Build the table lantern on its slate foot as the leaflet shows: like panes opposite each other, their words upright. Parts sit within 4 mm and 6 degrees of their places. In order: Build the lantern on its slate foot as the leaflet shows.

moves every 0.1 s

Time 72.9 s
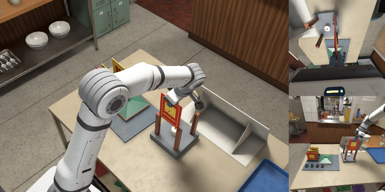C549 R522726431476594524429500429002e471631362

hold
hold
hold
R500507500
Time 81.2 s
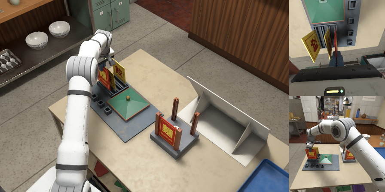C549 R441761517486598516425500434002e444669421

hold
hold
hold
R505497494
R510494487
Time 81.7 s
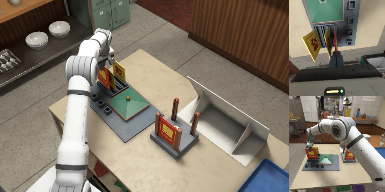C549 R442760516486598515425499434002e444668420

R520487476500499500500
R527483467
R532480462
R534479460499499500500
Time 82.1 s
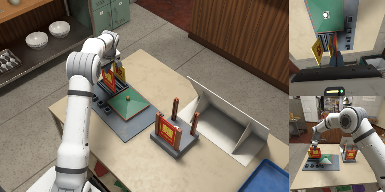C549 R451754504486598516425500434002e449657411

R536479461
R538479463499499499500
R539478465500499499500
R539477466
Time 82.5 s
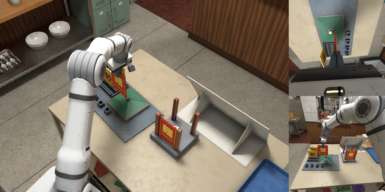C549 R466745489486598515426500433002e455646399

R540477468499499500500
R542476470499499500500
R544476473
R545476475500499500500
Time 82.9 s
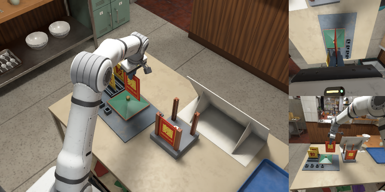C549 R483736477486598515427500432002e460640389

R546475477
R546476480
R547476481500499499500
R548478481
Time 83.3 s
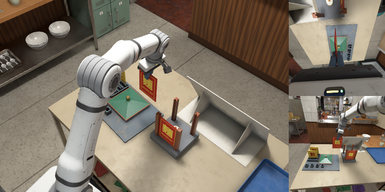C549 R502726469485598515428500431002e466638383

R550481481499499500500
R551484481499499500500
R551489480500499500500
R551492479
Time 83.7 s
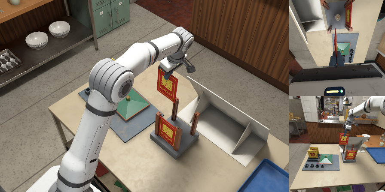C549 R522719461485598515429500430002e475640381

R550498479500499500500
R547502481
R536505485500499500500
R523504489
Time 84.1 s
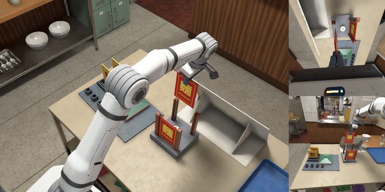C549 R541719453484598515430499429002e484645380

R510503495
hold
R500500500
hold
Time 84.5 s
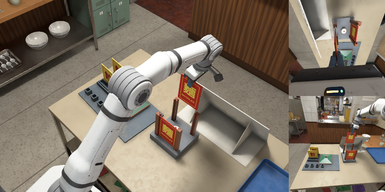C549 R543720452485598515430500429002e486645380

hold
hold
R500505500
R500510500
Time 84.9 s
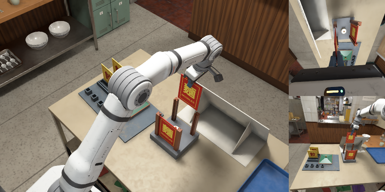C549 R543721452485598515430500429002e486645380

R500511500
R500508500
R499507500
R500507500
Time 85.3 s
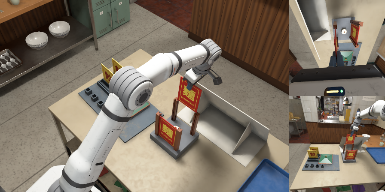C549 R543725452485598515430500429002e486646381

R500506500
R500504500
R500502499
hold
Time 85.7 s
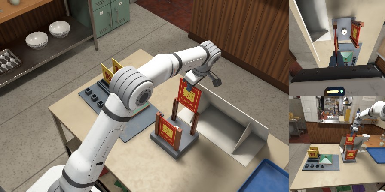C549 R543727452485598515430500429002e487646381

R500500500
hold
hold
R500507500
R500517499
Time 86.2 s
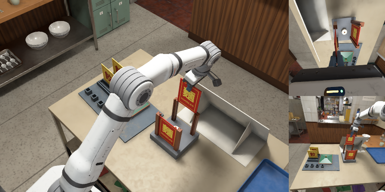C549 R543727452485598515430500429002e487647381

R500530500
R500539500
R500544500
R500544499
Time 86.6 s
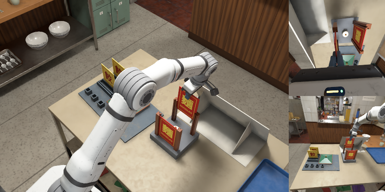C549 R543740452484598515430499429002e490650383

R500544499
R500543500
R500538500
R500530500
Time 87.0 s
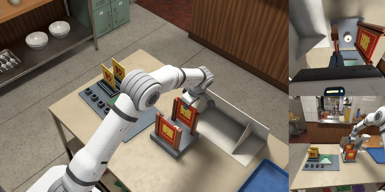C549 R543759452484598514430499429002e493656387

R500520500
R499512499
R500505500
hold
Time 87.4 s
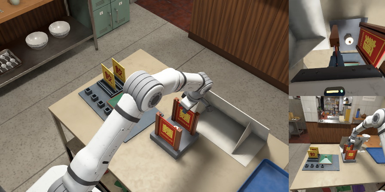C549 R543765452485598515430500429002e495658388

hold
R500501500500500500520
hold
hold
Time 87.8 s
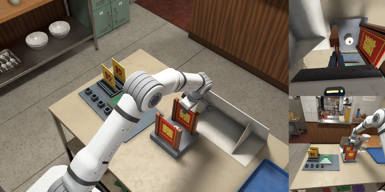C549 R543765452485598515430500429009e495658389

hold
hold
hold
R500499500
hold
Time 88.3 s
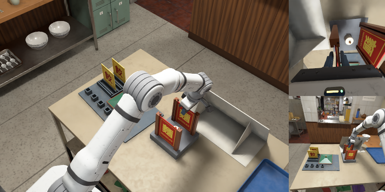C549 R543765452485598515430500429022e495658389

hold
hold
R500492500
R500484500
R500475500
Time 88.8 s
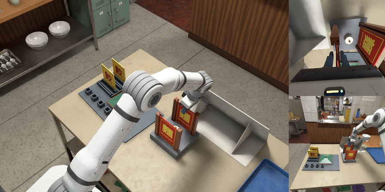C549 R543764452484598515430500429022e494657388

R498472501
R492472508
R484476517
R473481529501501501500
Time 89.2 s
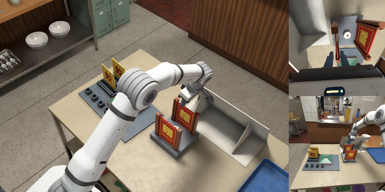C549 R541752455485598515430500429022e490653387

R465486538
R460491542501501501500
R458496543501501501500
R458500542502501502500
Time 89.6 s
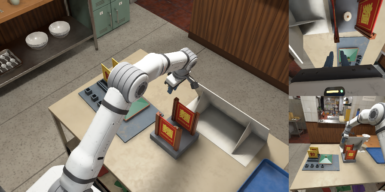C549 R525748471484597516429500430022e483653393

R458502542502501502500
R458504541502501502500
R457505542502501501500
R457506541502501501500
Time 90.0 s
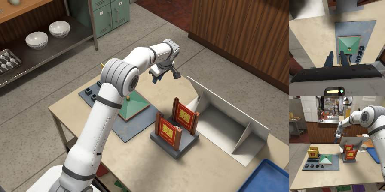C549 R508749488482597519428500431022e476657402

R457507541502501502500
R457507541502501502500
R457508541502501502500
R457508541502501501500
